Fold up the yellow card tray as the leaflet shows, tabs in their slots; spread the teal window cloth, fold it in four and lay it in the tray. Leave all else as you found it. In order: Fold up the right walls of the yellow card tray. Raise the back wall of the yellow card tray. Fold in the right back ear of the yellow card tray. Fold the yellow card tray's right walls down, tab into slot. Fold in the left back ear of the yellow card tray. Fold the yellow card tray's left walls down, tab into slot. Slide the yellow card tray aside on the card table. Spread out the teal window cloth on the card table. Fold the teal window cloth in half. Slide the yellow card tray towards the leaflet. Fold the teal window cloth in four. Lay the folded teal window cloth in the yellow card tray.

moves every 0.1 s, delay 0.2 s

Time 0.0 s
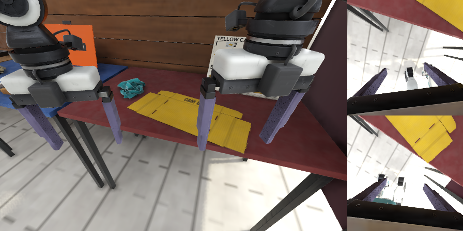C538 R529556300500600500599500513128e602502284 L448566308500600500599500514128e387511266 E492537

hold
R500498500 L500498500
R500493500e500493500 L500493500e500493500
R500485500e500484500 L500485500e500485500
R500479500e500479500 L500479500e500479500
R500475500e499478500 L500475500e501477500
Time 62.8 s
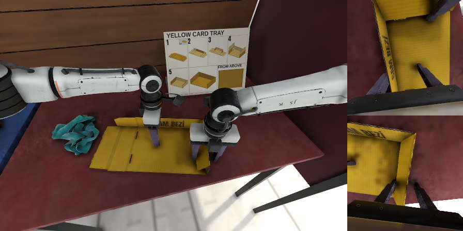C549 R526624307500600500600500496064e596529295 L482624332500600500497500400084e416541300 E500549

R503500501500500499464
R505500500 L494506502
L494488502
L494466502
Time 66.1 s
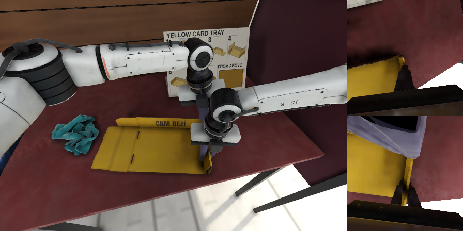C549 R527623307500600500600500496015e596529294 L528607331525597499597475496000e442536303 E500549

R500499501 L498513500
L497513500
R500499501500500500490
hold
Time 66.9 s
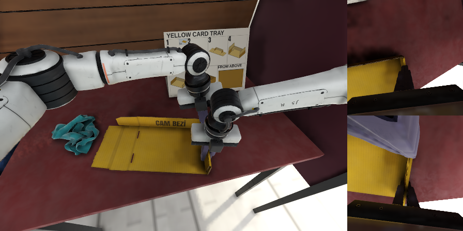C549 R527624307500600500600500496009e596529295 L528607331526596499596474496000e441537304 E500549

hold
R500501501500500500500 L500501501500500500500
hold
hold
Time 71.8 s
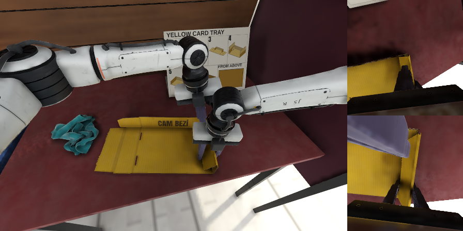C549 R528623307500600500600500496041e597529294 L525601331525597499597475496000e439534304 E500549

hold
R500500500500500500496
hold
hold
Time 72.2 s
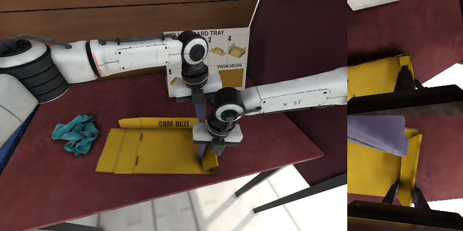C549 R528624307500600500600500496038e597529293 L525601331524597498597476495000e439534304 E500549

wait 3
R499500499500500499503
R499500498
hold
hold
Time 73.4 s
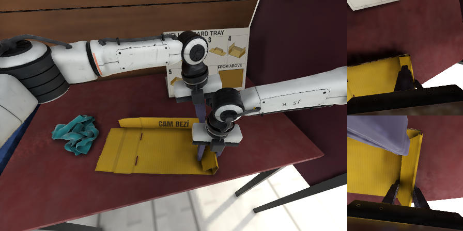C549 R528623307500600500600500496041e597529294 L525601331524597498597476495000e439534303 E500549

R500500500500500500490 L504504500
R500500500500500500490 L504504500
R500500500500500500490 L504503500
R500500500500500500490 L504503500
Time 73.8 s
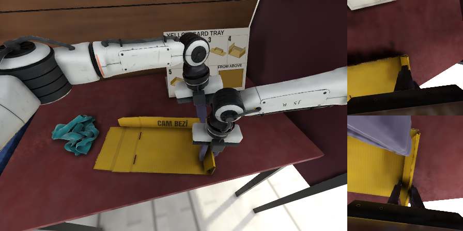C549 R528624307500600500600500496022e597529294 L526603331524597498597476495000e440535303 E500549

R500500500500500500495
hold
hold
hold
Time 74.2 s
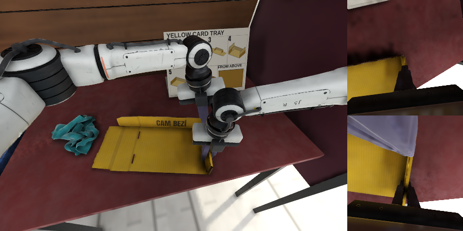C549 R528624307500600500600500496011e597529294 L527604331524597498597476495000e441535303 E500549

hold
L503507500
L505515500500499500500
L504517500
L500514500
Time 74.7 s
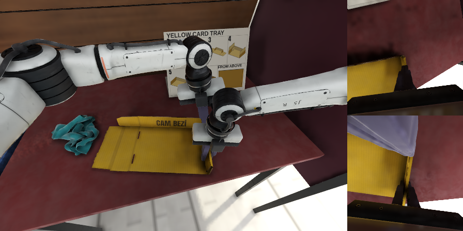C549 R528624307500600500600500496011e597529294 L528606331524597498597476496000e443537303 E500549

L498516501501500500500
L497520501
L498520501
hold
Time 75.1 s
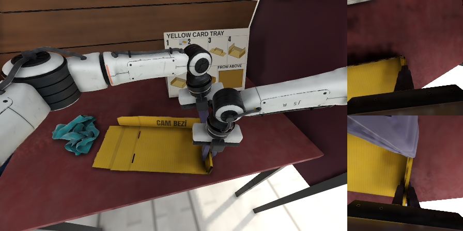C549 R528624307500600500600500496011e597529294 L529608332526597499596474496000e442538304 E500549

L498520501
hold
R500501501500500500495 L498519501
R500501502500500500495 L499510501
R501500503500500500495 L500501501
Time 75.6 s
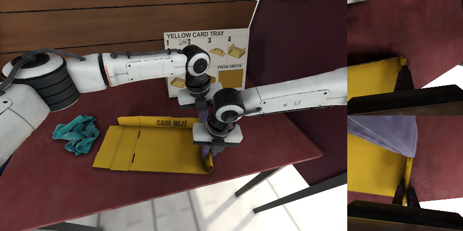C549 R528624307500600500600500496011e597529294 L529608332527596499596473496000e442539304 E500549

R501500503 L501499500
R501500502500500500495
hold
hold
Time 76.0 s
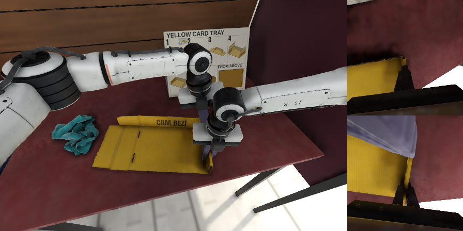C549 R528623307500600500600500496009e597529293 L529607331525597499597475496000e442538303 E500549

hold
L500501500
L499505500
L499510501
L498515501
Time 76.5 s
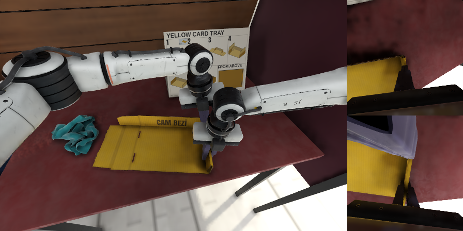C549 R528624308500600500600500496009e597529294 L529608331525597499597475496000e442538304 E500549

L497520501
hold
L497521501
hold
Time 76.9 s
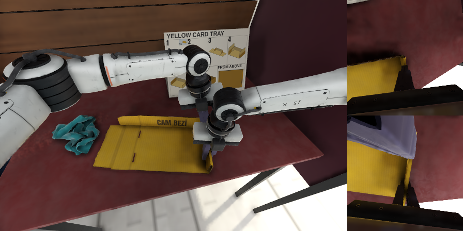C549 R529624308500600500600500496009e597529294 L529608332527596499596473496000e442539304 E500549

hold
R499500500500500500509
hold
hold
hold
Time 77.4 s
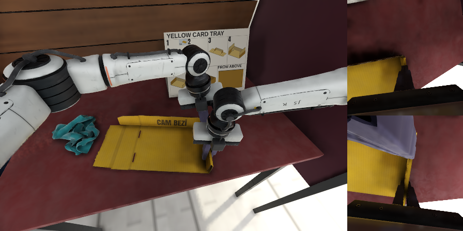C549 R529624308500600500600500496009e597529294 L529608332527596499596473496000e442539304 E500549

hold
R500500500500500500509
hold
hold
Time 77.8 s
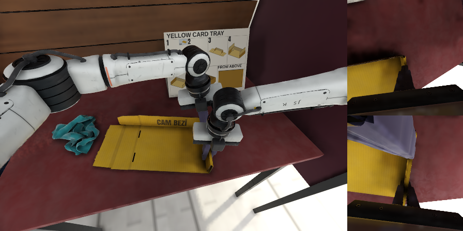C549 R529624308500600500600500496010e597529294 L529609332527596499596473496000e442539304 E500549

hold
R499500501500500500519 L497519501
L497518501e502501500
L495508501e499496500
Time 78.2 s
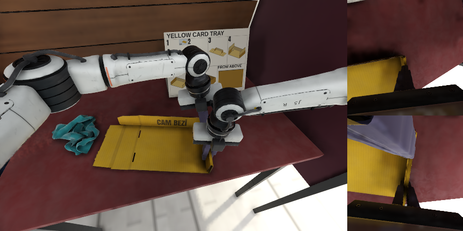C549 R528624308500600500600500496020e597529294 L529609332527596499596473496000e442539304 E500549

R501501501 L493496501
L491484501
L494474501
L496483500
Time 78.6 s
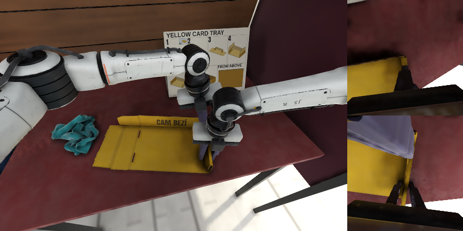C549 R528623307500600500600500496029e597529293 L527607331525597499597475496000e440536303 E500549

L499495500
hold
L500500500
R500498500 L497500500500500500515
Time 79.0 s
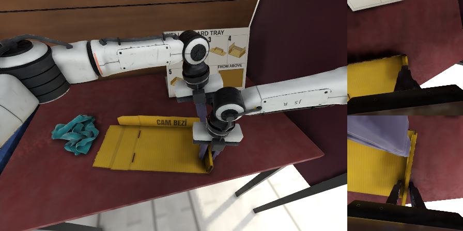C549 R528623307500600500600500496029e597529293 L525601331525597499597475496000e439534303 E500549

R500484500 L479498503500500502500
R500470500 L459496506500500504500
R500469499 L451497509500500507500e471491497
R500474499 L450500511500500509500e478489497
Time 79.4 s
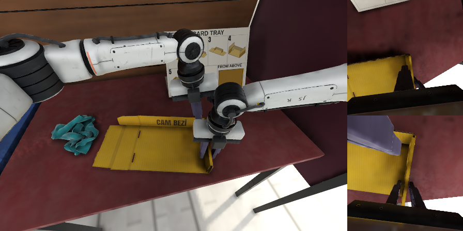C549 R528616308500600501600500495029e598525292 L516600333522598499598478496015e432533303 E500549

R500477500 L450500513500500511500
R499478501499500500500 L450500513500500511500
R493482503499500502500 L453500514500500509500
R487487506500500506500 L457501514500500507500
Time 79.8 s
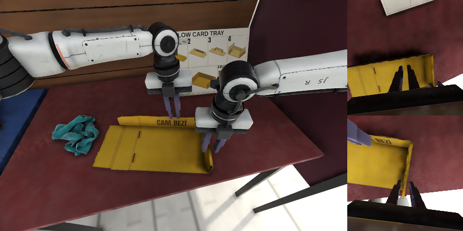C549 R528604308499600500600501496029e599520291 L491600339506600500600494496015e423529302 E500549

R475495510501500511500 L464502515500500505500
R466502513501500515500e498509503 L470502516
R461506515501499516500 L474503516
R461507516501500517500 L475503516e491498497
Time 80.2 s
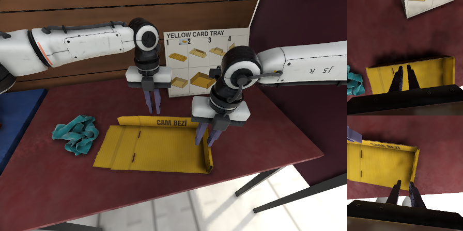C549 R518603312485599501599515496029e599522291 L478600345500600500600500496015e417529300 E500549

R465513514501500515500 L479502514e494497498
R473520511501500512500 L483500511e494500498
R484532506500500508500 L490500506
R494541502
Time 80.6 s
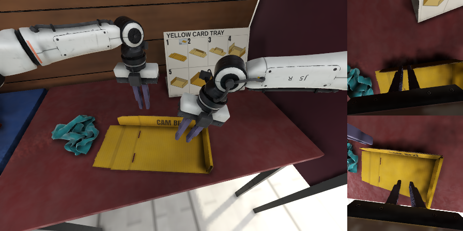C549 R503608317464593501593536496029e597530294 L468601351500600500600500496015e413529299 E500549

R499537501 L500501500
R500526500
R500513499
R502508499
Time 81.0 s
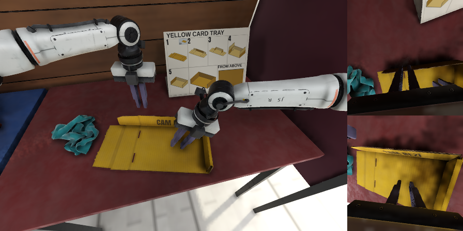C549 R501622318461592501592539496029e596539295 L467601351500600500600500496015e413529299 E500549

R512508502 L499503504
R524508505 L498504506
R532508506 L499504507
R534508505 L499503507
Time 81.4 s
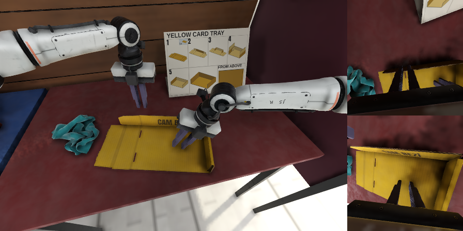C549 R505622320460592502592540497027e600539293 L467602352500600500600500496015e414530299 E500549

R533508505e518499487 L498504507
R531509505 L498504507
R521510503
R511512500
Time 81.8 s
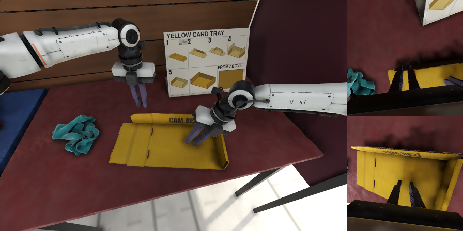C549 R518622323460592502591540497026e608539287 L466604355500600500600500496015e415531300 E500549

hold
hold
hold
hold
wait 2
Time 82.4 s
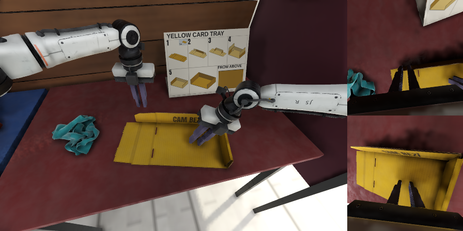C549 R519623323460592502591540497026e608539287 L466604355500600500600500496015e415531300 E500549

L501501502
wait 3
L499523503
L497542502
L497536488
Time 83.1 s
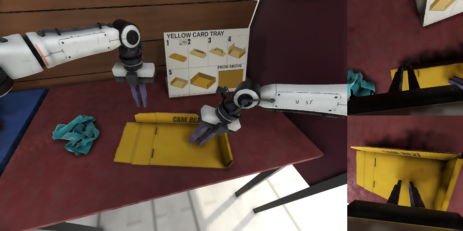C549 R519622323460592502591540497026e608539287 L466604356500600500600500496015e416533301 E500549

L500518474
L505507464e479497493
L512503461
L520501465
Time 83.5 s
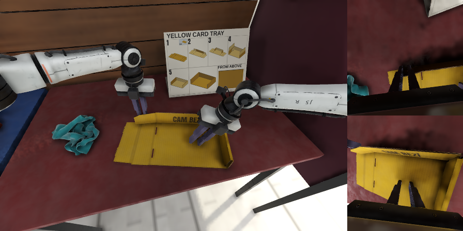C549 R519622323460592502591540497026e609539287 L465617348500600500600500496015e409537298 E500549

L527500472
L534500482
L537501491
L534501504
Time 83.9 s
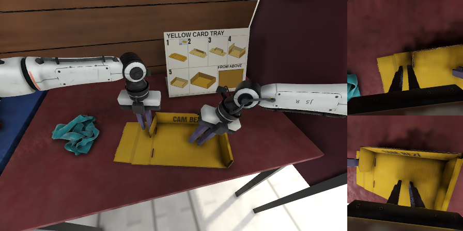C549 R519622323460592502592540497026e609539287 L477617334500600501600500496015e412536299 E500549

L529501515e530499508
L522500524
L514500528
L507501519
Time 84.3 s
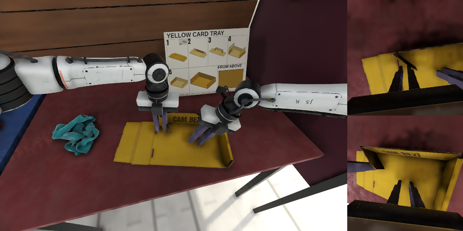C549 R519622323460592502592540497026e609539287 L489617337500600500600500496015e425537303 E500549

L501500504
L496499481
L492498462
L488498455
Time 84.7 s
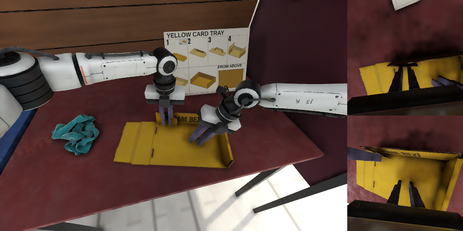C549 R519622323460592502591540497026e608539286 L491617341500600500600500496015e426537303 E500549

L483497458e470492492
L471495471e466490489
L459494485
L453494492
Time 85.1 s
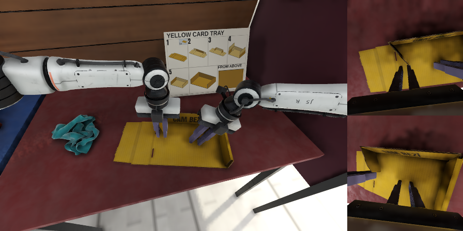C549 R519622323460592502591540497026e609539286 L484615323500600501600500496015e412534299 E500549

L455493494
L472496496
L490499499
hold
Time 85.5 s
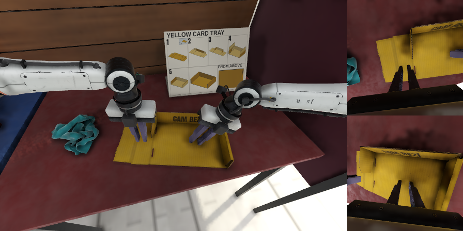C549 R519622323460592502592540497026e609539286 L465612319501600501600499496015e396532291 E500549

hold
L491503505500500499540
L481505509500500497540
L476506509499500497540
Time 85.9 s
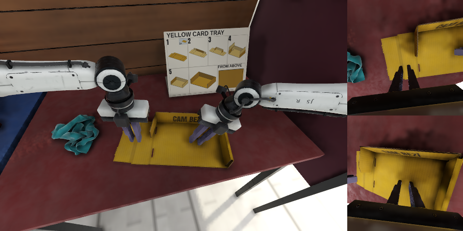C549 R519622323460592502591540497026e608539286 L464612319501600500600499496015e394533290 E500549

L478506509499501497540e482501486
L481508509500501497540
L484510507500500497526
L491514505
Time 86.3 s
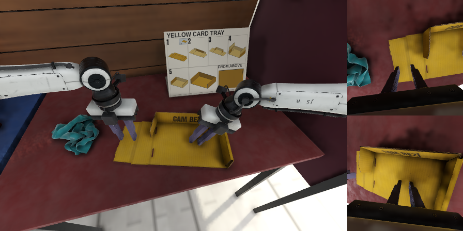C549 R519622323460592502591540497026e608539286 L454614323506600500600494495055e387535284 E500549

L497516503
L501518502
L502519500
L504512500
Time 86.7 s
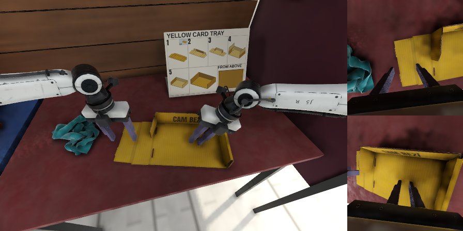C549 R519622323460592502591540497026e608539287 L451622324508600499600492495075e385538283 E500549

L506504500
L512504500
L518503500
L517503499
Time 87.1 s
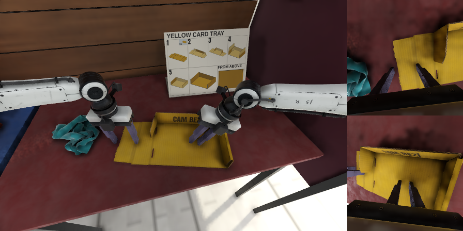C549 R519622323460592502592540497026e609539287 L452624325506600500600494495077e387539285 E500549

L509502500
R505512498 L507500500
L508496500
L509488500
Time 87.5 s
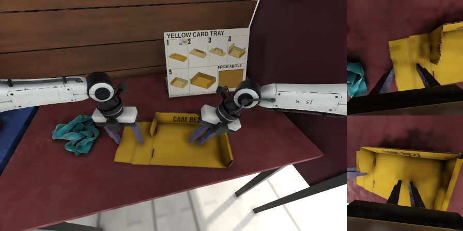C549 R519622323460592502592540497027e609539287 L455624324505600500600495495077e390539286 E500549

L510482500e500489501
L513480500
L516481499
L519483499
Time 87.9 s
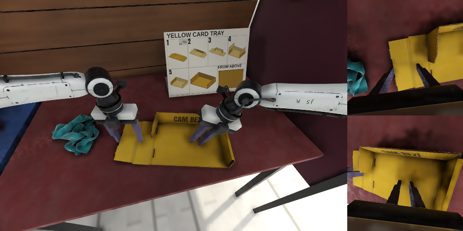C549 R520622323461592502592539497027e609539286 L456619324506600500600494496077e390536287 E500549

L522486499
L523489499
L525493499
L525498499
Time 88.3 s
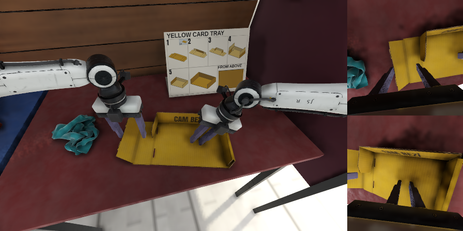C549 R520622324461592502592539497027e609539287 L463610324505600500600495496077e394533290 E500549

L525502499
R501512498499500500500 L524507499
L522511499
L520515499
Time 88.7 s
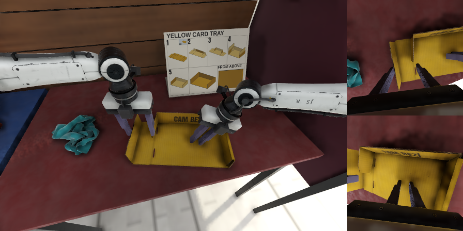C549 R520622324461592502592539497027e608539287 L471608324506600500600494495075e400532294 E500549

L517515499
L509500500e504498502
L499483500e497489498
L478481502500500500500e481490490
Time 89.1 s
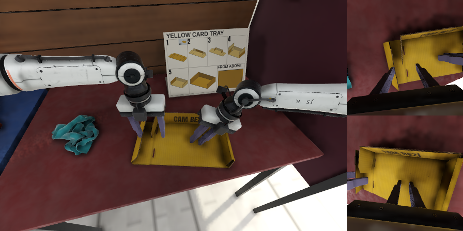C549 R519622323461592503592539497027e608538287 L480611323507600500600493495075e405533297 E500549

L457491503500500501500e468496482
L447497504500500502500e463497477
L445498503500500503500e465497475
L446497504500500503500e469498475
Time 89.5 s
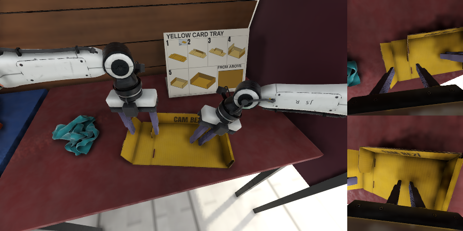C549 R520622323461592502592539497027e608539287 L467605324506600500600494495075e394530290 E500549

L447498504499500503500e472500475
L451503504499500503500e477500477
L457510503500500503500
L469523502
